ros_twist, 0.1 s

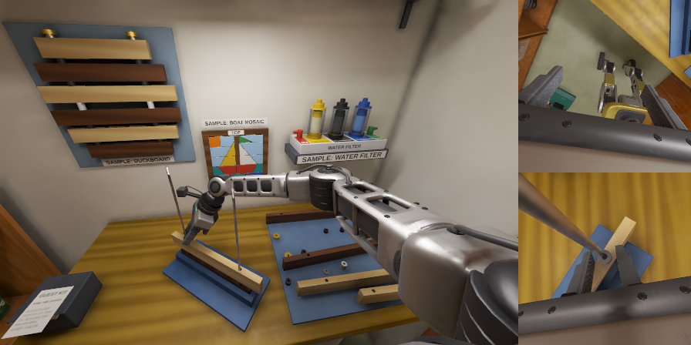R 575 -68 133, 17 57 -80, 96 -29 0, 31. L 330 220 446, 0 0 -100, 0 -100 0, 110. Base. Head -32 29. Camera 117 -48 580, 74 -47 -48, -53 -85 0

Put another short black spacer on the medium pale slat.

right_twist: {linear: {x: -0.053, y: -0.145, z: 0.029}, angular: {x: 0.07, y: -0.04, z: 0.10}}
right_gripper: {position: 0.031}
left_twist: {linear: {x: 0.000, y: 0.000, z: 0.000}, angular: {x: 0.00, y: 0.00, z: 0.00}}
left_gripper: {position: 0.110}
cmd_vel: {linear: {x: 0.000, y: 0.000}, angular: {z: 0.00}}
head: {pan: 0.00, tilt: 0.00}
